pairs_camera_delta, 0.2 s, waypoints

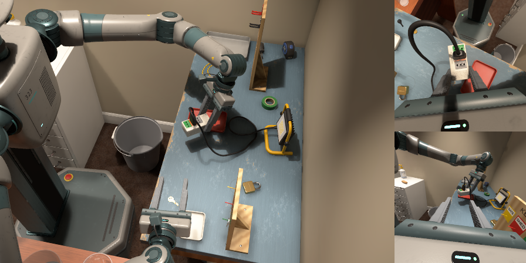R -69 149 1063, 9 -63 77, 100 7 -6, 58. L 25 -33 1336, -34 69 64, -43 -72 55, 50. Camera 1131, 1 -61 -79

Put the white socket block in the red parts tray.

R: position x=+0 y=+0 z=+0 | L: position x=+16 y=-20 z=+21 rotation rx=-0.1 ry=+7.0 rz=+9.2 grip=-10
